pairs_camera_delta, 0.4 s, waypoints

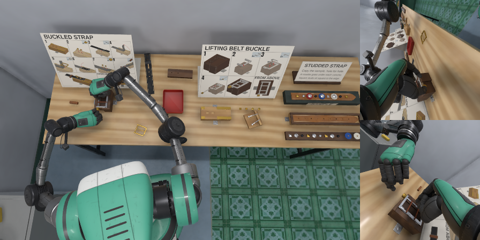R -403 -111 1126, -25 33 91, -95 10 -30, 0, tips 21 44 80, 17 48 125, 6 43 74, -10 40 66, -22 39 60. L -421 -21 1125, 0 -36 93, -100 -1 0, 15, tips 15 -25 125, 15 -67 125, 6 -44 75, -10 -40 66, -21 -40 60. Base. Camera 1149, 1 -28 -96

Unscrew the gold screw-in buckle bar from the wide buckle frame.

R: position x=-2 y=+10 z=+22 thumb thumb_x=+0 thumb_y=+0 thumb_z=+0 index index_x=+0 index_y=+0 index_z=+0 middle middle_x=+0 middle_y=+0 middle_z=+1 ring ring_x=+0 ring_y=+0 ring_z=+0 little little_x=+0 little_y=-1 little_z=+0 | L: position x=+0 y=-8 z=+16 rotation rx=+0.5 ry=-22.4 rz=+6.9 thumb thumb_x=+0 thumb_y=-1 thumb_z=-1 index index_x=+0 index_y=+0 index_z=+0 middle middle_x=+0 middle_y=+0 middle_z=+0 ring ring_x=+0 ring_y=+0 ring_z=+1 little little_x=+0 little_y=+0 little_z=+0 | base forward=+0 left=+0 turn_left=+0.0
